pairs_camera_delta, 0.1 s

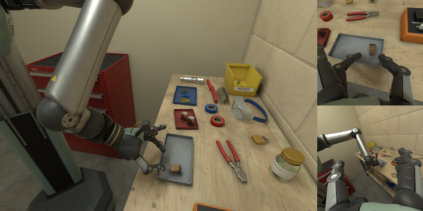R -367 -8 31, 75 -31 58, 64 57 -52, 126, tips 0 -75 145, 23 74 147, 0 74 147, -23 74 147. L 7 158 470, 77 50 39, -5 66 -75, 41, tips 0 30 145, 23 -102 129, 0 -29 146, -23 -103 129. Camera 463, -1 -83 -55

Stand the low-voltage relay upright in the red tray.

R: position x=+0 y=+0 z=+0 rotation rx=-0.1 ry=+0.0 rz=+0.0 | L: position x=+4 y=+4 z=+2 rotation rx=-0.5 ry=+0.2 rz=+0.1 grip=-1 thumb thumb_x=+0 thumb_y=-1 thumb_z=+0 index index_x=+0 index_y=+0 index_z=+0 middle middle_x=+0 middle_y=+1 middle_z=+0 ring ring_x=+0 ring_y=+1 ring_z=+1
